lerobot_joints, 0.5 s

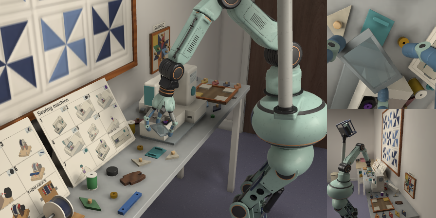R joints -48 38 103 -23 25 74, 363 402 112, 18 9 -98, 98 -11 17, 88, tips 0 -59 146, 34 19 145, -48 31 146. Torso joints 285. Base. Camera -307 1695 817, 41 -82 -39, -89 -45 0
{"j1.pos": -48.1, "j2.pos": 37.7, "j3.pos": 103.0, "j4.pos": -23.2, "j5.pos": 24.8, "j6.pos": 73.5, "grip.pos": 62, "thumb_x.pos": 0.0, "thumb_y.pos": -59.3, "thumb_z.pos": 146.4, "index_x.pos": 33.8, "index_y.pos": 19.4, "index_z.pos": 145.5, "middle_x.pos": -48.3, "middle_y.pos": 31.2, "middle_z.pos": 146.3, "t1.pos": 284.9, "forward.pos": 0.0, "left.pos": 0.0, "turn_left.pos": 0.0}

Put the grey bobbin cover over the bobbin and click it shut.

{"j1.pos": -45.6, "j2.pos": 32.0, "j3.pos": 111.7, "j4.pos": -23.0, "j5.pos": 17.2, "j6.pos": 23.4, "grip.pos": 56, "thumb_x.pos": 0.0, "thumb_y.pos": -55.9, "thumb_z.pos": 146.3, "index_x.pos": 41.4, "index_y.pos": 23.9, "index_z.pos": 145.8, "middle_x.pos": -44.6, "middle_y.pos": 23.9, "middle_z.pos": 146.3, "t1.pos": 284.9, "forward.pos": 0.0, "left.pos": 0.0, "turn_left.pos": 0.0}
